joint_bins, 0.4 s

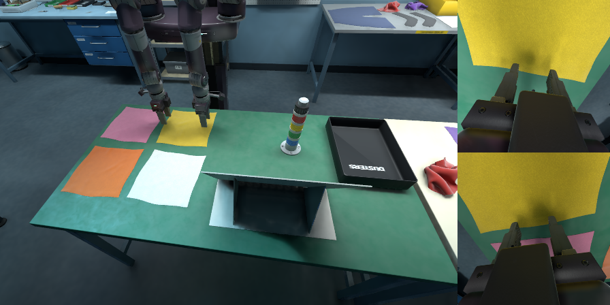R joints -13 62 28 95 -4 -6 -71, 369 -115 851, 1 1 -100, 100 -4 1, 50. L joints -18 62 28 91 -2 -1 -72, 374 89 851, 0 0 -100, -100 4 0, 50. Torso joints 882. Base. Camera 1120 318 1503, -64 -11 -76, -12 99 -4

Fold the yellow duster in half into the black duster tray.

128 143 129 115 129 125 127 135 129 142 128 116 127 126 128 137 128 128 128 128
